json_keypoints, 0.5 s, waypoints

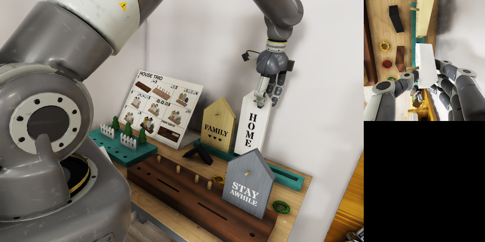R 761 103 281, 15 10 -98, 96 23 17, 18, tips 0 -22 176, 30 19 178, 0 19 178, -30 19 178. Base. Camera 41 -315 492, 60 71 -38, 78 -62 8
{"arm": {"points": [742.6, 91.9, 398.7, 743.0, 99.0, 277.5, 779.4, 107.9, 284.0], "thumb": [0.0, -22.4, 175.6], "index": [30.3, 19.0, 177.9], "middle": [0.0, 18.9, 178.1], "ring": [-30.3, 19.0, 177.5]}, "base": [0.0, 0.0, 0.000]}

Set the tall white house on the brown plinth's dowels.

{"arm": {"points": [646.4, 84.2, 443.6, 652.9, 96.7, 323.9, 675.0, 101.9, 327.9], "thumb": [0.0, 3.2, 164.0], "index": [30.3, 5.3, 173.0], "middle": [0.0, 3.1, 172.3], "ring": [-30.3, 6.3, 172.8]}, "base": [-0.1, 0.0, 0.000]}
